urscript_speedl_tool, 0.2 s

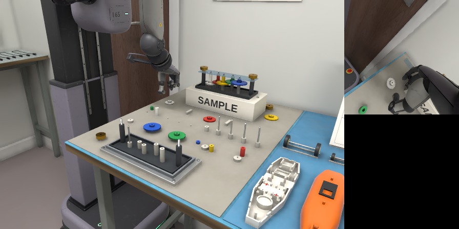R -15 297 862, 0 100 0, 53 0 85, 24, tips 13 14 91, 13 64 91, 5 37 62, -8 34 55. Base. Camera 342, 0 40 92, 100 0 0

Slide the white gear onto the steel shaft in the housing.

speedl(in_tool([0.013, 0.039, 0.044, 0.00, -0.01, -0.02]), a=5)
rq_move(179)
set_thumb([0.000, 0.000, 0.000])
set_index([0.000, 0.000, 0.000])
set_middle([0.000, 0.000, 0.000])
set_ring([0.000, 0.000, 0.000])
set_base([0.000, 0.000, 0.00])
